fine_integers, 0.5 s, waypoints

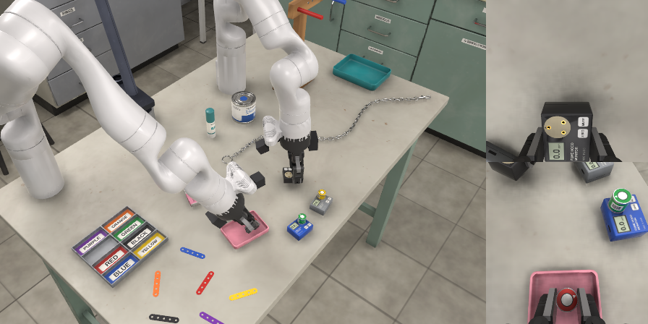R 529 -32 39, 9 49 -86, 98 -18 0, 18. L 498 162 47, 5 8 -100, -76 64 2, 39. Camera 1003 -485 886, -52 48 -71, 68 74 0
52865,-3180,3881,-21127,-17573,-5682,1846,49797,16203,4714,-12914,27782,847,3892

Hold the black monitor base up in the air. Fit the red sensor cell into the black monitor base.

52850,-3173,3895,-21136,-17574,-5696,0,48919,16456,4484,-17730,24765,1277,2915
